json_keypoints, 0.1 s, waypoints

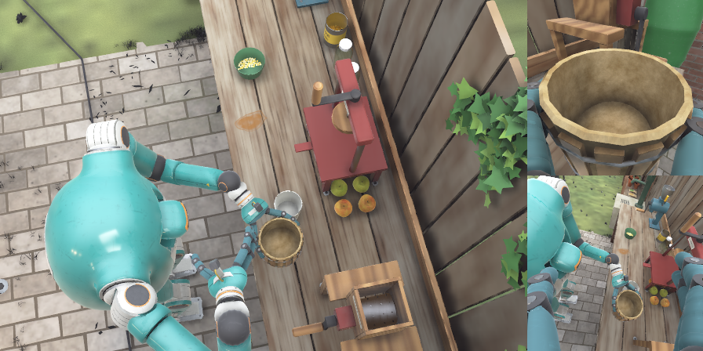R 294 -177 653, 2 86 -52, 95 14 28, 126, tips 0 -75 146, 12 74 147, -12 74 147. L 454 -75 208, 50 -82 -26, -85 -52 0, 126, tips 0 75 145, 12 -72 146, -12 -71 147. Camera 340 -515 2024, 6 34 -94, 98 -20 -1
{"right": {"points": [291.7, -279.7, 714.7, 224.9, -187.6, 632.4, 363.8, -166.7, 672.8], "thumb": [0.0, -74.9, 145.6], "index": [11.5, 73.6, 146.7], "middle": [-11.5, 73.6, 146.7]}, "left": {"points": [394.2, 24.0, 239.6, 392.0, -112.9, 208.2, 516.9, -37.0, 208.6], "thumb": [0.0, 74.9, 145.1], "index": [11.5, -72.1, 146.1], "middle": [-11.5, -71.2, 146.5]}}

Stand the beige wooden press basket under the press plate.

{"right": {"points": [291.8, -279.6, 714.4, 225.0, -187.5, 632.0, 363.9, -166.5, 672.4]}, "left": {"points": [404.1, 104.5, 267.2, 429.0, -27.1, 235.9, 530.8, 60.8, 236.1], "thumb": [0.0, 48.6, 152.1], "index": [11.5, -51.5, 151.2], "middle": [-11.5, -51.8, 150.8]}}
